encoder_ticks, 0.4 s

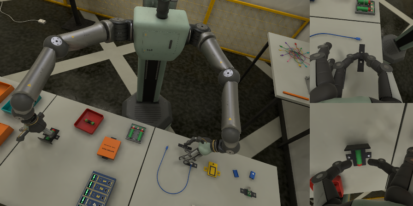R joints 107 51 -129 49 -77 21 -163, 573 -607 62, -1 -6 -100, -34 -94 6, 35, tips 0 -31 129, 23 103 129, 0 22 131, -23 103 129. L joints 94 18 -123 38 -65 73 100, 651 147 75, -25 -68 -70, -94 33 1, 3, tips 0 12 145, 23 -78 145, 0 -9 147, -23 -78 145. Torso joints 670. Base. Camera 975 -137 969, -56 11 -82, 5 99 11
3262,2630,579,2606,1173,2290,191,35,0,-31,129,23,103,129,0,22,131,-23,103,129,3116,2255,650,2478,1309,2875,3181,3,0,12,145,23,-78,145,0,-9,147,-23,-78,145,670,0,0,2048

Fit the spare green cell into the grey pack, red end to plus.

3240,2626,580,2597,1189,2291,195,25,0,-23,128,23,101,131,0,17,129,-23,102,130,3116,2255,649,2478,1310,2876,3181,0,0,3,142,23,-78,145,0,3,142,-23,-78,145,670,0,0,2048
